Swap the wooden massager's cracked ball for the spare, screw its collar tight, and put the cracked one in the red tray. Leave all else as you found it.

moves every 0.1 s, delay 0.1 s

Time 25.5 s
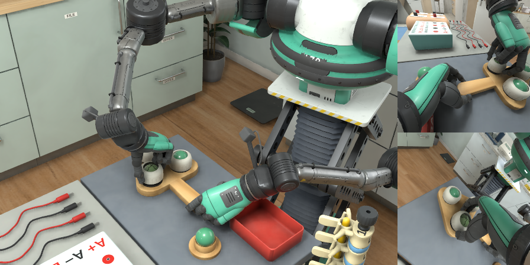C535 R471678465500600500559500580054t512512624i524581625m506581625r490543556l478542551e467607520 L500686444458574553578500562020t515478624i515431625m507455563r490457556l478458551e618671459

R500500499500532500500t501493500i500507500m500507500r500498503l500499502e493501515
R500500500500545500500t502494500i499505500r500497504l501497503
R500500500500552500500t502496500r500497504l500498505e488500537
R500499500499555500500m500501500r500499505l500499503
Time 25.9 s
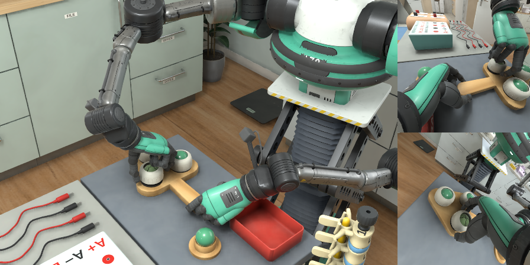C535 R471678464499600500590500543067t513506625i524587625m506588625r490540560l479539554e463608530 L500686444458574553578500562020t515478624i515431625m507455563r490457556l478458551e618672458

R500499500499556500500r500500504l500500502e489497548
R500500500499556499500t501500500r500501503l501500502
R500500499499556499500r500500502
R499499499499555500500r500500502l500500502e499493549
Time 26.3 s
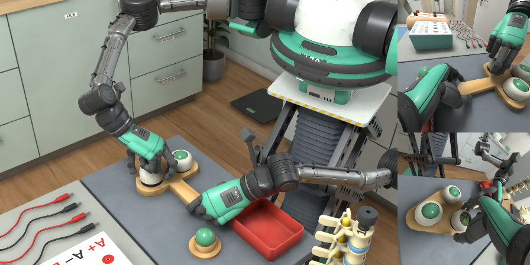C535 R471678464500600501594501467067t515506624i523588625m506588625r490540564l479539557e460607549 L500686444458574553578500562020t515478624i515431625m507455563r490457556l478458551e618672458

R500499500499553500500l500500502
R500499500499549500500
R500499500499545500500
R500499499499541500500 Lt503469490
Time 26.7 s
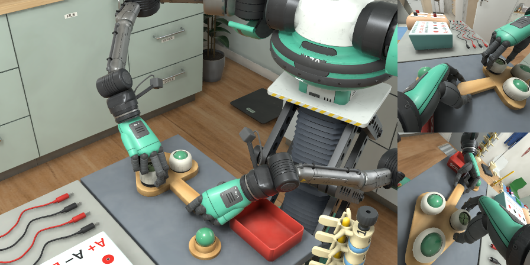C535 R470678464500600501549501413067t515506625i523588625m506588625r490540566l478539560e461605564 L500686444458574553578500562020t515478624i515431625m507455563r490457556l478458551e618672458

R501499499499539500500
R501499499499538500500
R500499500500538500500
R499499500500539500500
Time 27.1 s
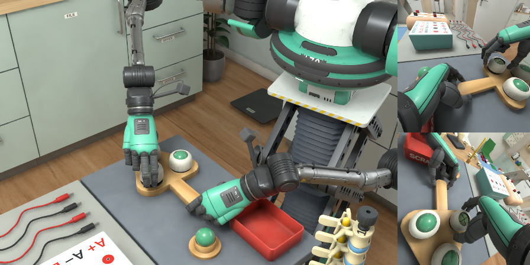C535 R471678464500600500497500400067t515506625i523588625m506588625r490540566l478539560e462604568 L500686444458574553578500562020t515478624i515431625m507455563r490457556l478458551e618672458

R499500499499542500500
R499500499499547501500e496501478
R499499499500552501500
R499499499500555500500
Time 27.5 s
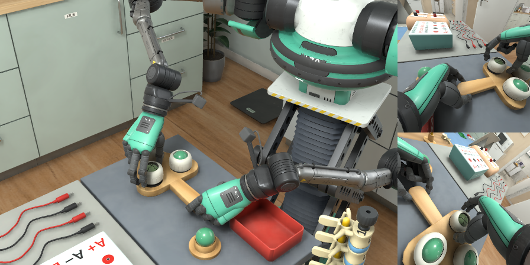C535 R471678464500600500440500420067t515506625i523588625m506588625r490540566l478539560e460605561 L500686444458574552578500562020t515478624i515431625m507455563r490457556l478458551e618672458

R500501500500556500500e498504448
R499500500500556500500
R499500500501556500500t500503500i500496500m500496500
R500500501502556500500t500509500i500495500m500491500e509509450
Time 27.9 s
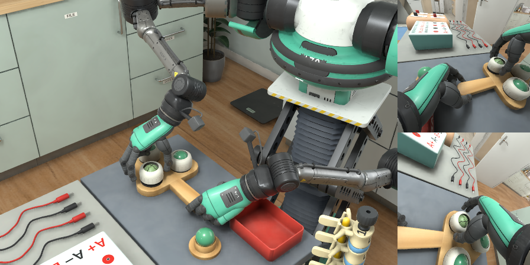C535 R470678464500600498401500485067t515506625i523587625m506588625r490540566l478539560e460608541 L500686444458574553578500562020t516478624i515431625m507455563r490457556l478458551e618672458

R501501501502553500500t500510500i500495500m500495500
R501500500501544500500t500499500i500495500m500495500
R501501501501532499500i500495500m500496500e507503478
R500500501501517499500t502505500i500498500m500498500
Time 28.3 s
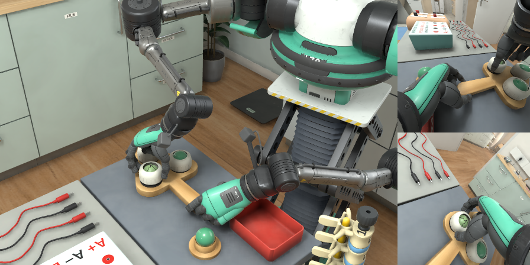C535 R470678464500600499413500550056t513509625i523581625m506580625r490540566l478539560e464611528 L500686444458574552578500562020t516478624i515431625m507455563r490457556l478458551e618672458

R500499500501506500500t502518499i500494500m500494499r500500498l501500498
Rt502529495i499489498m500489497r500500497l501500497
Rt502530494i499488498m500488497r500500497
R499500501500497500500t502519497i499493499m500492498r500500497l501500497
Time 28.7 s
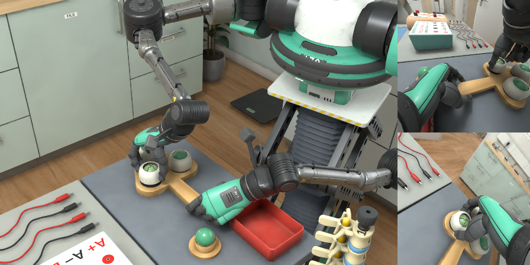C535 R471678464500600500419500558049t515513625i523577625m506578625r490540564l479539557e464610526 L500686444458574552578500562020t516478624i515431625m507455563r490457556l478458551e618672459

R499500501500486500500t501511499i500497500m500496499r500500497
R499500500500472500500t500508499i500499500m500497499r500500497l500500498
R499500500501458500500t500507500m500498500r500500497l500500498
R499500500501449500500i500499500l500500498e491487535
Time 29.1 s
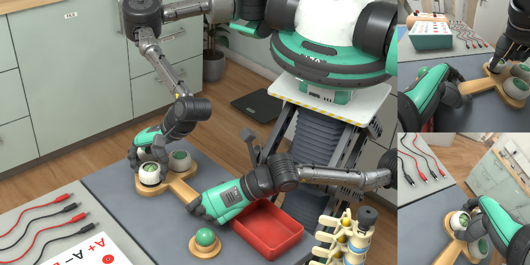C535 R470678464500600499407500536050t515513625i523578625m506578625r490540560l479539554e462608532 L500686444458574553578500562020t516478624i515431625m507455563r490457556l478458551e618672459

R499500500501445500500r500501498l500501498
R499500500500444500500t499509499i500498500m500497499r500501498
R499500500500444500500t499511499i500497500m500496499l500501499e497495554
R499500501500444500500r499501499l500501499
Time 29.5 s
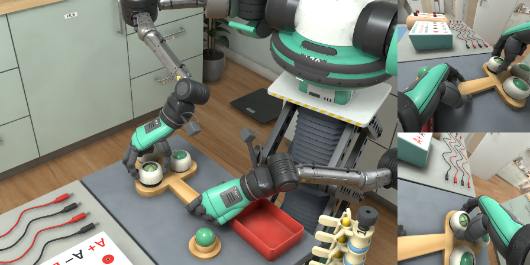C535 R470678464500600500408500462050t516512625i524578625m506578625r491540557l479540552e460605551 L500686444458574552578500562020t516478624i515431625m507455563r490457556l478458551e618672459

R500500501500444500500
R500500501500446500500r500501499l500501499
R499500501500451500500t498508499r500502499e504492526
R499501501500456500500t497507499m500496499
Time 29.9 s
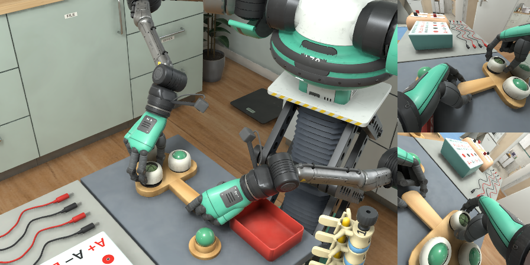C535 R471677464500600501459501409050t516514625i524579626m507579625r490542556l478541551e461603566 L500686444458574552578500562020t516478624i515431625m507455563r490457556l478458551e618672459

R499501500500460500500t497506499
R499501500500462499500
R499500501500463499500
R499500501500461499500t498507499e498499489
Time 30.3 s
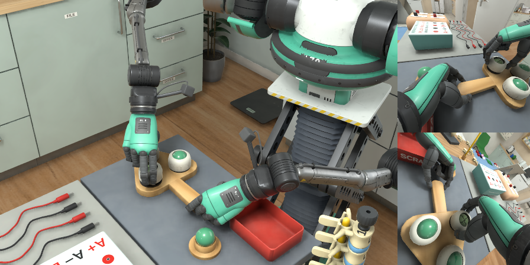C535 R471677464500600501514501401050t515513624i524579626m507579625r490543556l478542551e461602566 L500686444458574552578500562020t516478624i515431625m507455563r490457556l478458551e618672459

R499501501500458500500
R500500500500456500500m500494499
R500500500500452499500
R500500500500447499500e497506457
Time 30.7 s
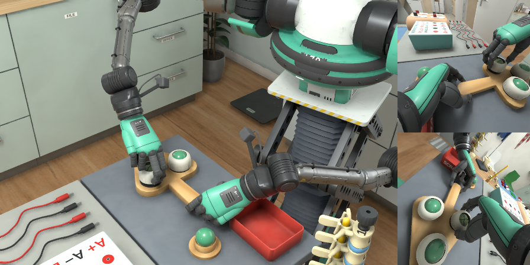C535 R471677464499600500566501425050t515514624i524579626m507579625r490543556l478542551e460604557 L500686445458574552578500562020t516478624i515431625m507455563r490457556l478458551e618671459

R500500500500444499500
R500500500500444500500
R500500500501444500500e508502448 Lt501469490
R500500500501444500500
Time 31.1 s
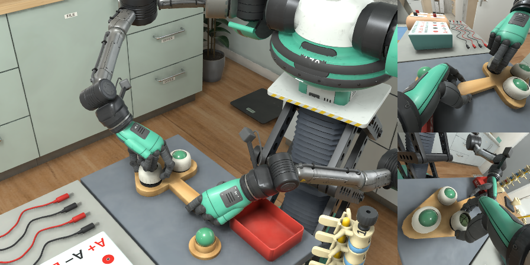C535 R471677464500600499600500492050t514514624i524579626m507579625r490543556l478542551e461606538 L500686444458574552578500562020t516478624i515431625m507455563r490457556l478458551e618672458

R500500500501445500500
R500500500501446500500e514497461
R500500500500454501500
R500499500500464501500t502507500m500496500
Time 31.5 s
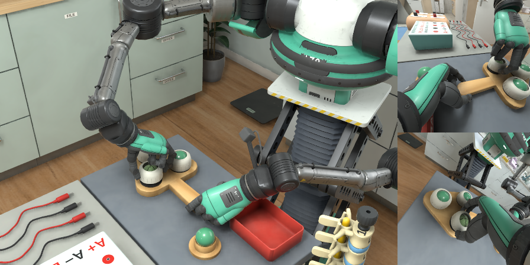C535 R471677464500600500577500563050t513513624i524578626m507579625r490543556l478542551e466605522 L500686444458574552578500562020t516478624i515431625m507455563r490457556l478458551e618672459

R500495500500479500500
R500488500t502510499i499495499m500493499
R500482500
R500478500
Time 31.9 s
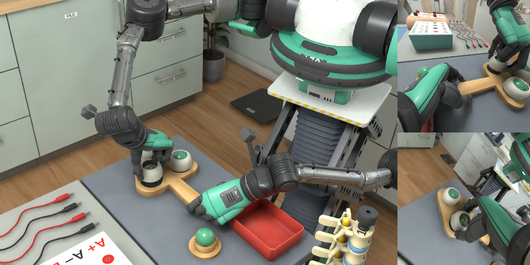C535 R471674465500600500559500581050t515513624i524577625m507578625r490543556l478542551e467603520 L500686444458574552578500562020t516478624i515431625m507455563r490457556l478458551e618672459

R500480500
R500484500e500490501
R500491500t500510499m500495499
Ri500496500
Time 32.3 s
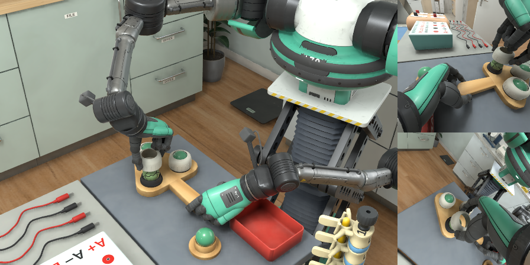C535 R471667465500600500559500581050t515513624i523577625m507578625r490543556l478542551e466600521 L500686444458574552578500562020t516478624i515431625m507455563r490457556l478458551e618672459

hold
R500500500t500509500
Lt501475493i504525492
R503500506i499497499l500500501 L500500500t500490498i501510498
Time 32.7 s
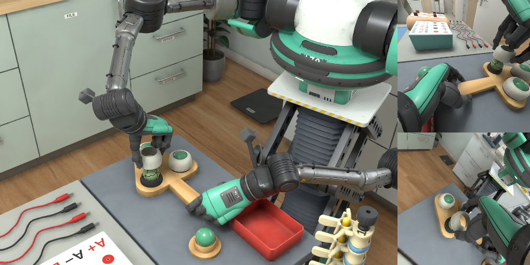C535 R471666465500600500559500581050t515512624i524577625m507578625r490543556l478542551e466600521 L500686444458574552578500562020t516478624i515431625m507455563r490457556l478458551e618672459

R506500513t501509499r500500501 L500498500t500501500i499500500
R509499522t501508499 L500494501i499499500
R512499530t501509499i500496500 L499488501t500501500i500498500
R514499535t500510499l501500500 L493480503501500502500t500502500i500498500
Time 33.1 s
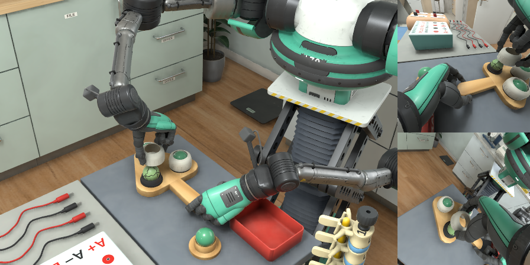C535 R473666471500600500559500581050t515512624i523577625m507578625r490543557l478542552e463599530 L500685444459574553578499562023t516480624i515428626m507455563r490457556l478458551e617672458

R515500537t500511499m500494499r500500499e492496533 L486474506504501504500t500504500i500496500m500500501r500500501l500500501e488494487
R515500536501500500500t500510499 L474475512507503506500t500509500i500491500m500501505r500502503l501502503e483490482
R514500533l500500499 L465480515510503507500t500508500i501490500m500501506r500503504l500501503e479486478
R511499526t500509499m500495499 L461482517511503508500m500500506r500503504l501502505e477484479
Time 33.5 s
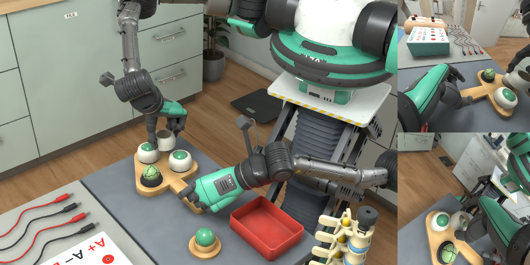C535 R480666485500600500559500581050t515513624i524577625m507578625r490543556l478542551e460598543 L492675448456568558580500560033t515487624i515421626m507456566r490459558l478460553e611668452

R507500518 L464485515511503507500i500497500m500500506r500501506l500500503e478484481
R504500509t500508499l500500501 L473489511508502506500m500500505l500500503e482488488
R502500504r500500501 L482492507505501504500r500499503l500500502e488492493
Ri499497500 L491496504503500503500e495494495
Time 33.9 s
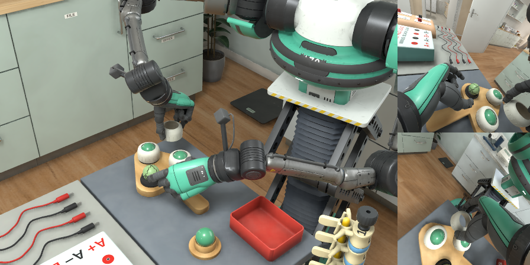C535 R482666492500600500559500581050t515512624i524577625m507578625r490543556l478542551e460598548 L479669454452556568582500557039t515490624i515417626m507456573r490460565l478460558e603663446

L496498502r500500501l501500501e499495494
Lr500500501l501500501
hold
L500499500l500501501
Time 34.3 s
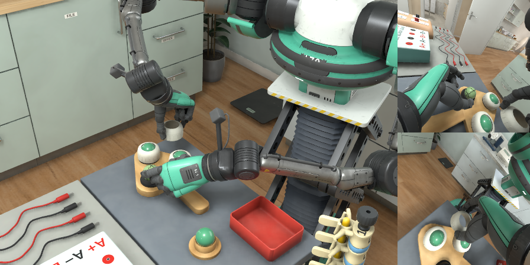C535 R483666492500600500559500581050t515512624i523577626m507578625r490543557l478542552e460598548 L477668455451553569582500557039t516490624i515417626m507456574r490460566l479460559e603661445

hold
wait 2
L497505505
L493511510t500497500i500502500
L491518514t500492500i500507500
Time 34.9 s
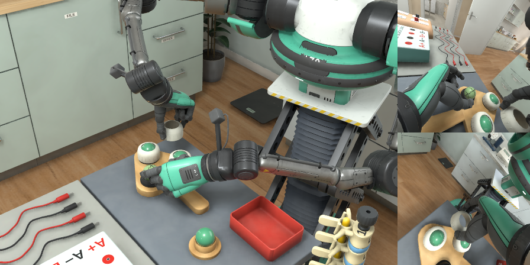C535 R483666492500600500559500581050t515512624i523577626m507578625r490543557l478542552e460598548 L476670456452553569582500557038t516490624i515417626m507456574r490460566l478461560e602662446

L491520515t500488500i500511500
L492519513t499489500i500512500
L494515509t499490500i500506500
L497508505t500496500i500504500
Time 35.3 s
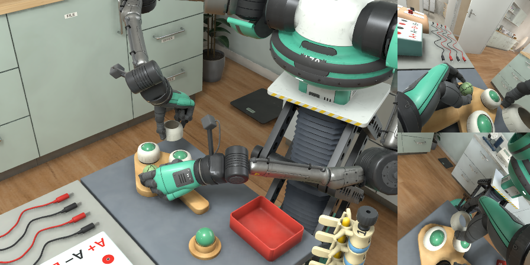C535 R483666492500600500559500581050t515512624i523577626m507578625r490543557l478542552e460598548 L472677461451553569582500557021t515478625i515427626m507456574r490460566l478461560e600664450

L499504502t500496499i501509498r500500499l501500499
Lt501488497i502518496m500500497r500500497l501500497
Lt501482495i503523494
Li503521494m500500497r500500497l501500497
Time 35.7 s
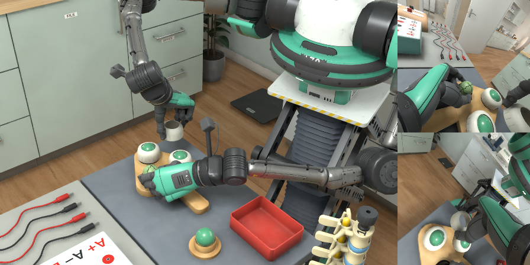C535 R483666492500600500559500581050t515512624i523577626m507578625r490543557l478542552e460598548 L472678462451553569582500557021t515478624i515429626m507456571r490460564l479461557e600664450

Lt501480495i503522494m500500497r500500497l501499497
Lm500500497r500500497
L500500501m500500497r500500497l500500498
L500495501m500500497r500499497l500500498
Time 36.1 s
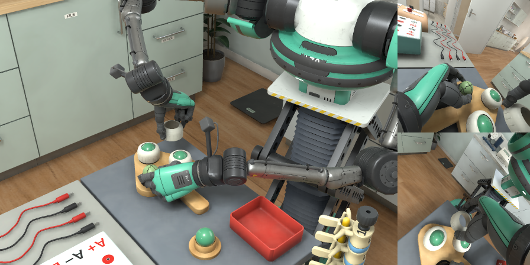C535 R483666492500600500559500581050t515512624i523577626m507578625r490543557l478542552e460598548 L472678462451553569582500557021t516478624i516429626m507456568r490460560l479460554e600664450

L500489501
L500480501m500500497r500499498l500499498
L500476500
L500478500
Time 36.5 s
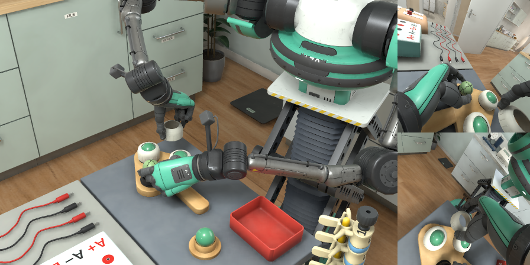C535 R483666492500600500559500581050t515512624i523577626m507578625r490543557l478542552e460598548 L472672462451553569582500557021t515478624i516429626m507456564r490459557l479460552e599663449

L500484499t502480495m500499498r500499499l500499499
L500491500
L501496500
Lr499499499
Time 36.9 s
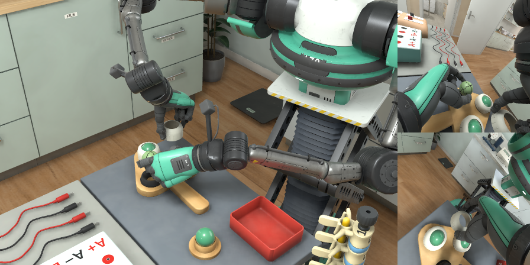C535 R483666492500600500559500581050t515512624i523577626m507578625r490543557l478542552e460598548 L472668462451553569582500557021t515478624i516429626m507455562r490458557l478459551e598662449

hold
L501500499
L506499497499498498500
L513498493498495496500e512499492
L523496489497491494500e519501491
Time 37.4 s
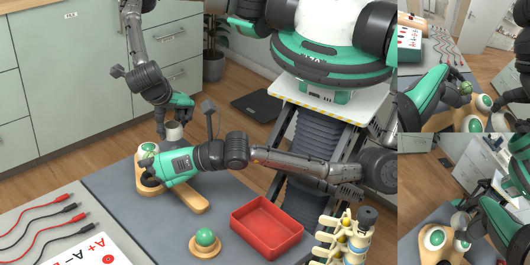C535 R482666492500600500559500581050t515512624i523577626m507578625r490543557l478542552e460598548 L474668461451555568581499559021t515478624i516429626m507455562r490458556l478459551e601662447

L530495485496487492500t503479495i502522494r500499500e524504494
L535495483496485491500
L536495481495484490500
L537496481495484490500
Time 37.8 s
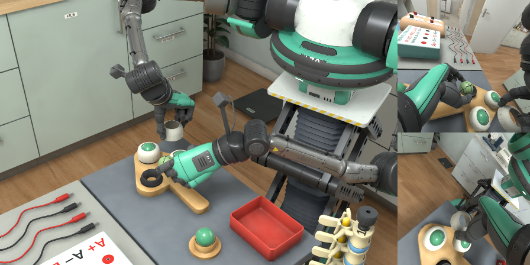C535 R483666492500600500559500581050t515512624i523577626m507578625r490543557l478542552e460598548 L486666454446564555568494573021t516478624i515429626m507455562r490457556l478459551e610664446

L537497481495484490500
L536499481495484489500
L536500482495485489500
L536501482495485489500
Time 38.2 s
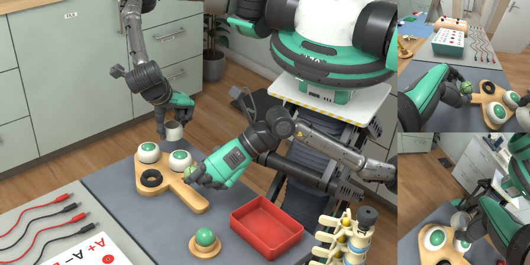C535 R483666492500600500559500581050t515512624i523577626m507578625r490543557l478542552e460598548 L501666446445575538549492587021t516479624i515429626m507455562r490457556l478459551e618665446

L536502481495484489500e513497495
L536504481495484489500
L536504481495484489500
L536506481495484489500
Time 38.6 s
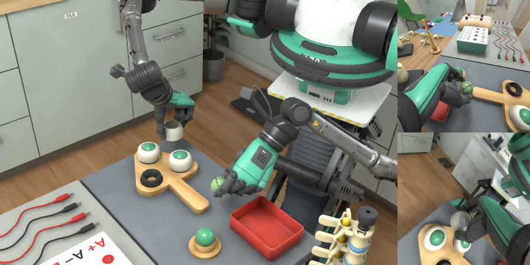C535 R483666492500600500559500581050t515512624i523577626m507578625r490543557l478542552e460598548 L515667437450584521527492596021t516479624i515430626m507455562r490457556l478459551e623664444

L535506481495484489500
L534508481495485489500
L532508483495486490500e509497496
L525506486496489492500e507497496
